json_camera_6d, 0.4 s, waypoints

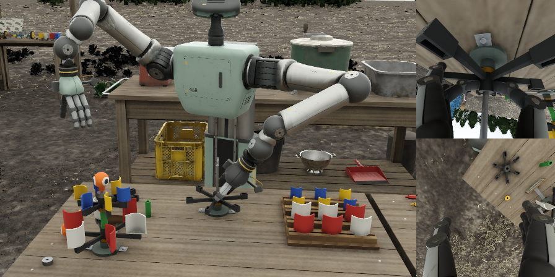R -454 -68 1524, -1 95 32, 67 25 -70, 126, tips 0 -75 145, 23 74 147, 0 74 147, -23 74 147. L 31 192 1507, -57 70 44, -31 31 -90, 19, tips 0 21 129, 23 -78 146, 0 -16 131, -23 -78 145. Base. Camera 1550, 1 -95 -31
{"right": {"position": [-0.454, -0.068, 1.524], "rotation": [0.746, -0.207, 0.633, 0.666, 0.247, -0.704], "gripper": 0.126, "thumb": [0.000, -0.075, 0.145], "index": [0.023, 0.074, 0.147], "middle": [0.000, 0.074, 0.147], "ring": [-0.023, 0.074, 0.147]}, "left": {"position": [0.031, 0.192, 1.507], "rotation": [0.766, 0.642, -0.037, -0.306, 0.314, -0.899], "gripper": 0.019, "thumb": [0.000, 0.021, 0.129], "index": [0.023, -0.078, 0.146], "middle": [0.000, -0.016, 0.131], "ring": [-0.023, -0.078, 0.145]}, "base": [0.000, 0.000, 0.000]}

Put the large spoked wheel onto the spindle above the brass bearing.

{"right": {"position": [-0.454, -0.068, 1.524], "rotation": [0.745, -0.211, 0.633, 0.667, 0.252, -0.701], "gripper": 0.126, "thumb": [0.000, -0.075, 0.145], "index": [0.023, 0.074, 0.147], "middle": [0.000, 0.074, 0.147], "ring": [-0.023, 0.074, 0.147]}, "left": {"position": [0.030, 0.192, 1.507], "rotation": [0.766, 0.641, -0.037, -0.306, 0.314, -0.899], "gripper": 0.022, "thumb": [0.000, 0.023, 0.129], "index": [0.023, -0.078, 0.145], "middle": [0.000, -0.017, 0.131], "ring": [-0.023, -0.078, 0.145]}, "base": [0.000, 0.000, 0.000]}
